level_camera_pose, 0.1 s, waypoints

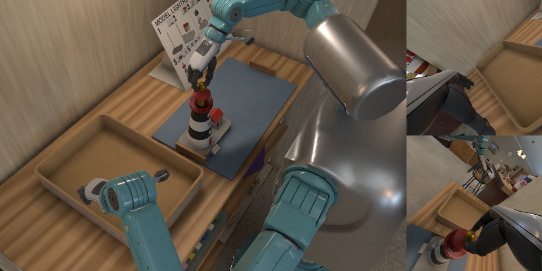R 25 698 779, 2 100 0, -73 1 -68, 14, tips 15 27 125, 15 68 126, 6 44 70. L -182 728 381, 0 100 0, 84 0 -54, 96, tips 15 12 123, 21 -106 124, 4 -106 125. Base. Camera 975, 3 77 64, 100 -4 0
R506674445502600500427501432014t500500500i500500500m500500500 L454682345500600500584500446096t500500500i500500500m500500500 B500500500

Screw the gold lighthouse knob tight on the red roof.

R506674445502600500427501432018t499497499i501503499m500500499
